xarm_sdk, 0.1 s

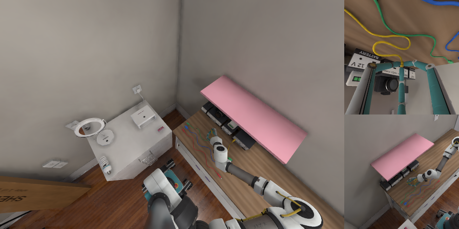R 603 72 816, 58 46 -67, -34 89 32, 10, tips 0 -9 198, 9 8 199, -11 7 200. Base. Camera 130 43 1758, 30 36 -88, 76 -65 -1
arm.set_servo_cartesian([602.8, 72.0, 815.9, 154.7, 42.3, -176.9])
arm.set_gripper_position(49)
arm.move_thumb(0.0, -8.9, 198.3)
arm.move_index(9.1, 7.7, 198.9)
arm.move_middle(-11.4, 6.9, 199.6)
base.move(0.0, 0.0, 0.0)

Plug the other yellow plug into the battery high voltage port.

arm.set_servo_cartesian([605.6, 46.5, 814.9, 155.1, 42.6, -189.1])
arm.set_gripper_position(0)
arm.move_thumb(0.0, 0.2, 195.2)
arm.move_index(0.6, -5.6, 193.8)
arm.move_middle(-11.5, 7.0, 199.5)
base.move(0.1, -0.1, 0.0)
